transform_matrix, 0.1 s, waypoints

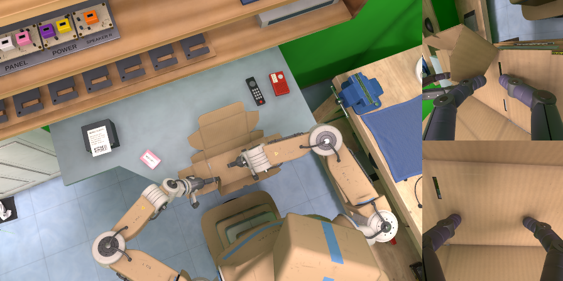R 386 -36 898, 15 1 -99, 0 100 1, 84, tips 0 -51 146, 0 49 146. L 351 111 914, -4 -71 -70, 11 70 -71, 16, tips 0 17 146, 0 -16 147. Base. Camera 239 173 2087, 23 -10 -97, -37 -93 1
right matrix: -0.989 -0.001 0.145 0.386 0.001 1.000 0.010 -0.036 -0.145 0.010 -0.989 0.898; gripper: 0.084; thumb: 0.000 -0.051 0.146; index: 0.000 0.049 0.146
left matrix: -0.993 0.114 -0.037 0.351 0.106 0.697 -0.709 0.111 -0.055 -0.708 -0.704 0.914; gripper: 0.016; thumb: 0.000 0.017 0.146; index: 0.000 -0.016 0.147
base: 0.000 0.000 0.000

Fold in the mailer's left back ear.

right matrix: -0.990 0.006 0.144 0.384 0.006 1.000 0.000 -0.039 -0.144 0.001 -0.990 0.890; gripper: 0.069; thumb: 0.000 -0.044 0.146; index: 0.000 0.036 0.147
left matrix: -0.997 0.067 -0.026 0.350 0.066 0.704 -0.707 0.124 -0.029 -0.707 -0.706 0.914; gripper: 0.017; thumb: 0.000 0.016 0.146; index: 0.000 -0.016 0.146
base: 0.000 -0.001 0.000
